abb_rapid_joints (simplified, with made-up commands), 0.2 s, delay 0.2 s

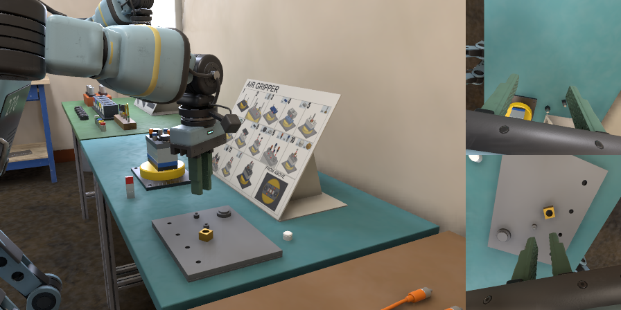R joints 130 63 -116 102 95 -77 84, 489 -378 115, 1 1 -100, -73 -68 -2, 18. L joints 127 65 -77 106 -77 111 -36, 441 362 305, 0 0 -100, 99 17 0, 68. Torso joints 434. Base. Camera 359 -1083 381, 25 93 -28, 96 -27 -1
T_ROB_R: MoveAbsJ [129.9,62.9,-115.5,101.8,95.1,-77.0,83.8], v10, fine, tool0;
T_ROB_R: g_MoveTo 18.0;
T_ROB_L: MoveAbsJ [126.6,64.7,-77.2,106.1,-77.1,111.4,-35.6], v10, fine, tool0;
T_ROB_L: g_MoveTo 67.8;
Set_torso [433.6];
Set_base [0.0,0.0,0.0];

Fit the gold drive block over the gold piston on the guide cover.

T_ROB_R: MoveAbsJ [126.1,63.1,-119.4,98.7,92.7,-70.7,82.0], v100, fine, tool0;
T_ROB_L: MoveAbsJ [126.7,64.7,-77.2,106.1,-77.0,111.5,-35.5], v10, fine, tool0;
Set_base [0.1,-0.2,0.0];
